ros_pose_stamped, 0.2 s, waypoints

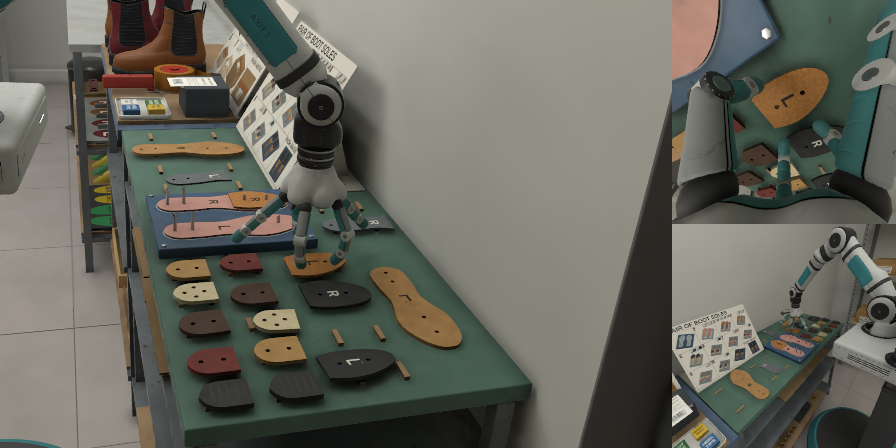R 606 -68 43, 0 0 -100, 23 -97 0, 83, tips 0 -50 147, 113 -37 129, 29 39 147, -29 40 147, -113 -36 129. Base. Camera 393 -1233 641, 19 89 -42, 98 -18 8
pose: {position: {x: 0.6059, y: -0.0684, z: 0.0433}, orientation: {x: -0.994, y: -0.114, z: 0.000, w: 0.000}}
gripper: {position: 0.0827}
thumb: {thumb_x: 0.0000, thumb_y: -0.0497, thumb_z: 0.1468}
index: {index_x: 0.1132, index_y: -0.0366, index_z: 0.1289}
middle: {middle_x: 0.0286, middle_y: 0.0395, middle_z: 0.1471}
ring: {ring_x: -0.0292, ring_y: 0.0401, ring_z: 0.1466}
little: {little_x: -0.1129, little_y: -0.0365, little_z: 0.1291}
base: {forward: 0.0000, left: 0.0000, turn_left: 0.000}

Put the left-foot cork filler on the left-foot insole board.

pose: {position: {x: 0.6061, y: -0.0684, z: 0.0303}, orientation: {x: -0.994, y: -0.113, z: 0.000, w: 0.000}}
gripper: {position: 0.0831}
thumb: {thumb_x: 0.0000, thumb_y: -0.0501, thumb_z: 0.1469}
index: {index_x: 0.1132, index_y: -0.0366, index_z: 0.1291}
middle: {middle_x: 0.0289, middle_y: 0.0397, middle_z: 0.1471}
ring: {ring_x: -0.0290, ring_y: 0.0399, ring_z: 0.1467}
little: {little_x: -0.1132, little_y: -0.0365, little_z: 0.1288}
base: {forward: 0.0000, left: -0.0001, turn_left: 0.000}
